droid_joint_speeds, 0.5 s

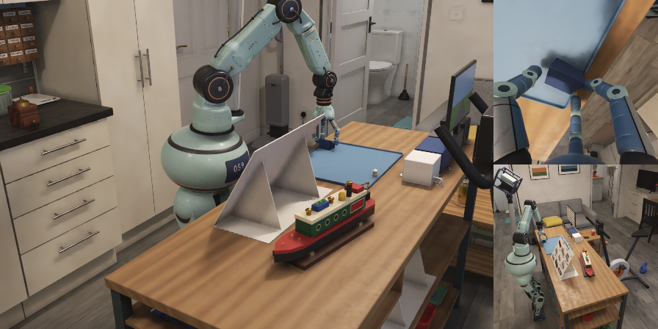R joints -58 40 110 -8 29 -108, 241 405 38, 0 0 -100, -99 11 0, 53, tips 0 -65 147, 16 9 147, -17 10 147. Torso joints 315. Base. Camera 1090 -1441 719, -52 77 -37, 84 55 -2

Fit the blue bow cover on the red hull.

[0.00, 0.04, -0.01, -0.01, -0.03, 0.01, 0.63, 0.000, 0.000, 0.000, 0.000, 0.000, 0.000, 0.000, 0.000, 0.000, 0.000, 0.000, 0.000, 0.000]
